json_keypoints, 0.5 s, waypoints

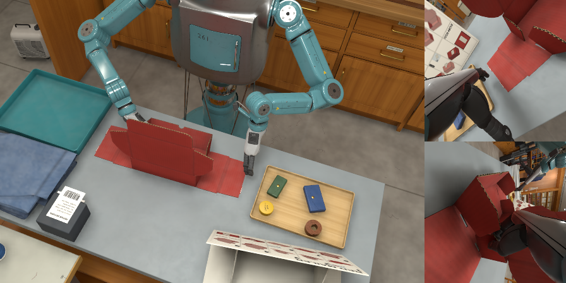R 558 -139 49, 59 2 -81, -2 100 1, 0, tips 14 40 123, 21 53 126, 5 51 125. L 446 252 67, -35 13 -93, -94 -6 34, 96, tips 15 36 106, 21 -130 107, 4 -130 108. Base. Camera 1305 332 1337, -55 -15 -82, -31 95 3
{"right": {"points": [487.9, -141.8, 146.2, 558.6, -149.5, 49.0, 558.2, -129.5, 49.2], "thumb": [13.9, 40.4, 123.4], "index": [20.6, 53.0, 125.6], "middle": [4.6, 51.3, 124.7]}, "left": {"points": [487.6, 235.9, 178.2, 391.5, 248.1, 86.6, 500.2, 255.2, 46.9], "thumb": [15.3, 36.2, 106.2], "index": [21.2, -130.1, 106.8], "middle": [4.0, -130.2, 108.0]}, "base": [0.0, 0.0, 0.000]}

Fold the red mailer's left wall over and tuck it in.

{"right": {"points": [488.2, -141.8, 136.5, 557.0, -150.3, 38.0, 556.5, -130.0, 38.0], "thumb": [18.3, 66.1, 111.5], "index": [18.8, 33.6, 116.8], "middle": [4.9, 43.6, 120.7]}, "left": {"points": [491.8, 241.0, 162.7, 393.1, 255.8, 74.5, 500.6, 264.0, 31.8], "thumb": [15.4, 36.2, 106.9], "index": [21.2, -130.1, 106.9], "middle": [3.9, -128.2, 110.9]}, "base": [-0.2, -0.1, 0.000]}
